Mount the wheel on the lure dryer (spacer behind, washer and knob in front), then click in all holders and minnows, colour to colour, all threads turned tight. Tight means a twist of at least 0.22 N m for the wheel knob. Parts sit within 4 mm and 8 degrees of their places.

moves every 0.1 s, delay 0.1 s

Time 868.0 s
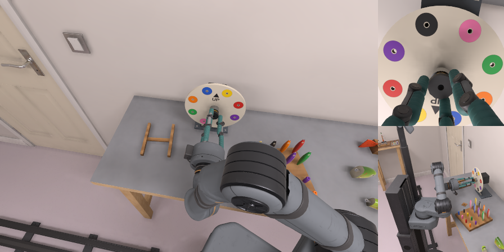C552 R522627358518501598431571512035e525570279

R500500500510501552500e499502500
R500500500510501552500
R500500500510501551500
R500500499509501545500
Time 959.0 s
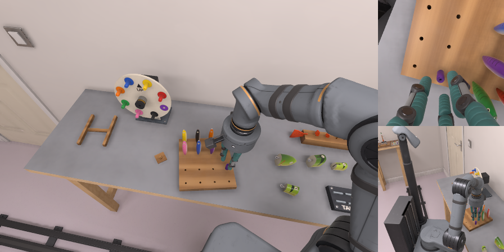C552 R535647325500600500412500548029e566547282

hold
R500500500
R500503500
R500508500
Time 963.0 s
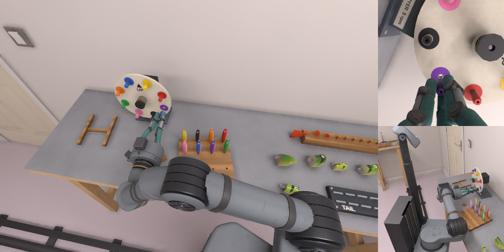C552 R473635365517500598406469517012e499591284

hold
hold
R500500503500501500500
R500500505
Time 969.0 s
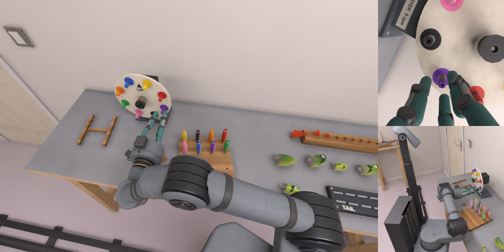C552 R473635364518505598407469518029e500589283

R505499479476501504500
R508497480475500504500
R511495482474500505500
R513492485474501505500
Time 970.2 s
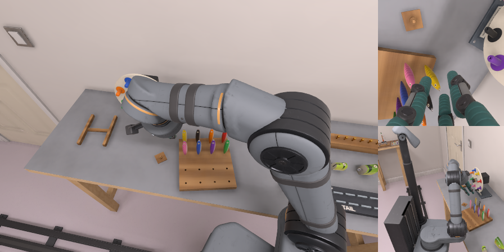C552 R488626344507592539412488545029e534551287

R518502492478501504500
R514507494481500503500
R509510496486500502500
R505511498492500501500
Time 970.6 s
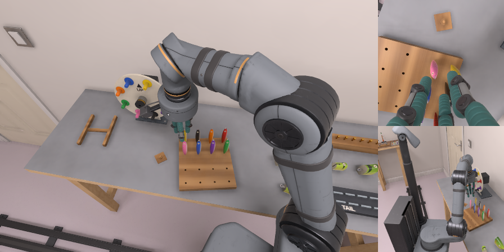C552 R495627340501600508412497547029e538552295

R503508499496500500500
R501503500
hold
hold
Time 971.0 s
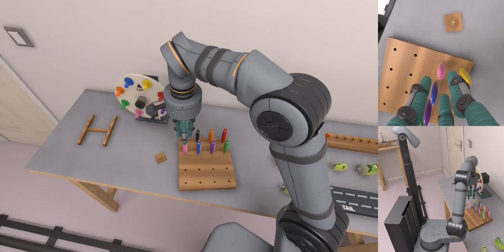C552 R496630340500600499412500547029e538553299

hold
R500506500
R500514501501500500496
R501524501
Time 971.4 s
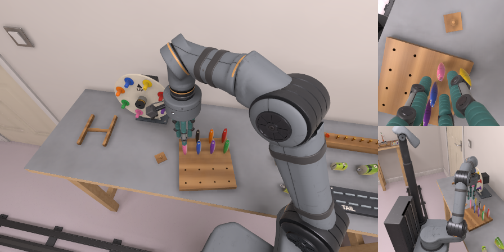C552 R496632340500600500412500547029e538553299

R500531500
R500533500
R500529500
R500520500
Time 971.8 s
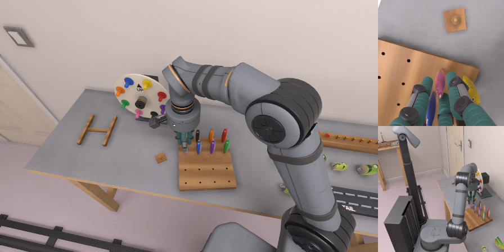C552 R496645340501600500412500547025e537556300

R500511500500500501475
R500505500
hold
hold
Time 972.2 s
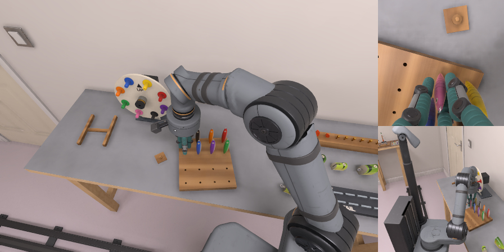C552 R496649340500600500412500548017e537558301

R500500500
hold
hold
hold
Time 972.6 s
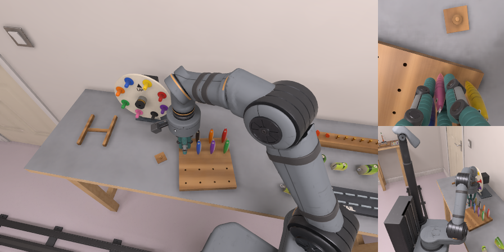C552 R496649340500600500412500548016e537558301

hold
R500494500
R500487500
R498482500501500500500
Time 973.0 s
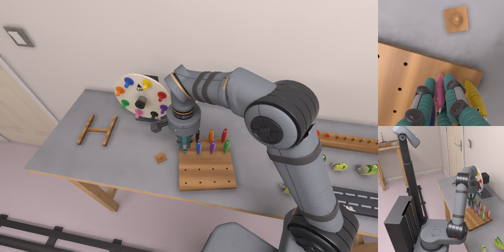C552 R496648340499600500412499548016e537558300

R494481501503500499500
R485480502510500497500
R476481501517500496500
R470483499523500495500
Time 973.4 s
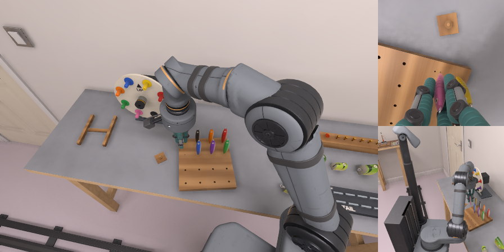C552 R492639340502599510412497548016e536555297

R467485498526500495500
R465489498527500495500
R464495498527500495500
R464501498528500495500
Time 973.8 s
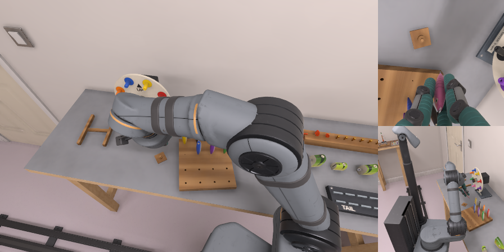C552 R477634340509588547412486544016e526554287

R464505499528500496500
R465510503527500496500
R467514507527500495500e450541485
R469516511527499495500
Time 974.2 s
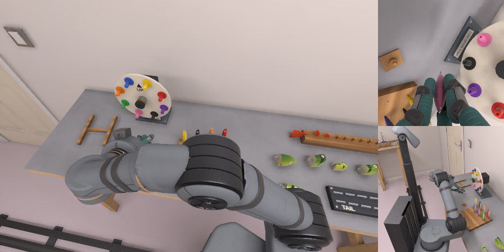C552 R462636340515562577410475537016e507564278

R471516514528499495500
R474515518527500495500
R475514520526500495500
R479512521523499496500
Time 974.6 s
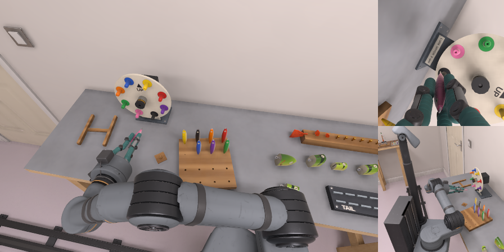C552 R450643347518525595408470526016e486586275

R483509519519499497500
R490506516512499498500
R494505513506499498500
R498502508
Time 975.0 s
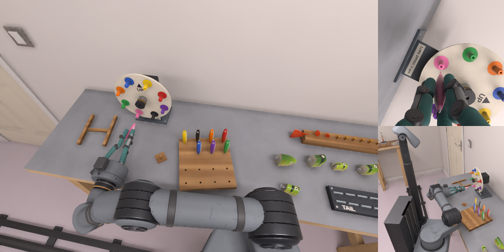C552 R443646354518501598407468517016e473605277

hold
hold
hold
R501501502
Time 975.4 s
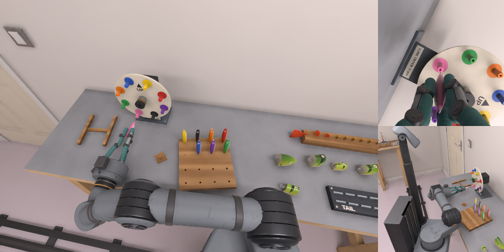C552 R442647355518500598407469517016e473607278

R501501504500501500500
R501500505
R500500505
R501500505
